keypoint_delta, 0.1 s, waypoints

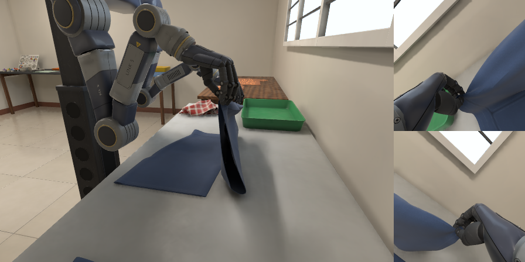R 63 118 542, 25 97 -6, 94 -26 -22, 0, tips 13 46 122, 23 52 126, 3 54 126, -12 47 121, -28 49 109. L 157 232 947, 25 97 -6, -94 26 22, 0, tips 15 -45 122, 24 -57 126, 4 -57 126, -12 -49 121, -28 -51 109. Base. Camera 386, 0 35 94, 100 1 0

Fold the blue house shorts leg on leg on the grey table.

R502499500498501499498501499t507526485i496481491m502487494r500501500l500501500 L502499500496501500496502500t505473485i496522490m501512494r500499500l500499500 B500499500
